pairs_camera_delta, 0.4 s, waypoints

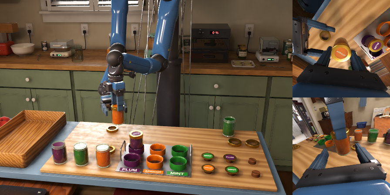R -146 65 1503, 35 48 -81, -94 14 -32, 86. L -134 38 1443, 2 94 35, 45 31 -84, 59. Base. Camera 731, -2 -93 -36

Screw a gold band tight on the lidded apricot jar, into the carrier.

R: position x=+18 y=+28 z=-45 rotation rx=+0.5 ry=+0.1 rz=+0.3 | L: position x=+1 y=-1 z=+0 rotation rx=+0.0 ry=-0.5 rz=-0.2 grip=-10 | base forward=+0 left=+0 turn_left=+0.0
